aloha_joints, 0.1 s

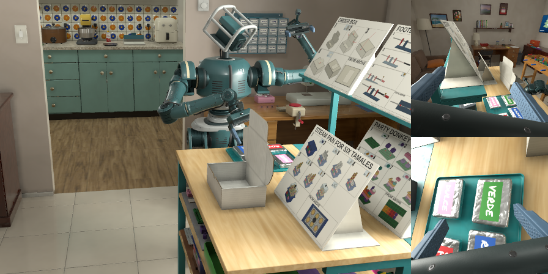R joints 66 24 -62 102 -130 79 53, 544 -12 118, 52 34 -79, 31 -93 -20, 110. L joints 38 88 68 125 -69 100 25, 179 349 535, 98 -20 -7, -21 -95 -21, 110. Torso joints 362. Base. Camera 2384 -622 739, -93 21 -31, 21 98 2
[0.672, 1.538, 1.181, 2.183, -1.211, 1.750, 0.429, 1.00, 1.158, 0.425, -1.082, 1.789, -2.274, 1.383, 0.920, 1.00, 0.362, 0.000, 0.000, 0.000]

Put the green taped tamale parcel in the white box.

[0.672, 1.538, 1.181, 2.183, -1.210, 1.749, 0.428, 1.00, 1.224, 0.222, -1.183, 1.572, -2.369, 1.581, 1.090, 1.00, 0.362, 0.000, 0.000, 0.000]
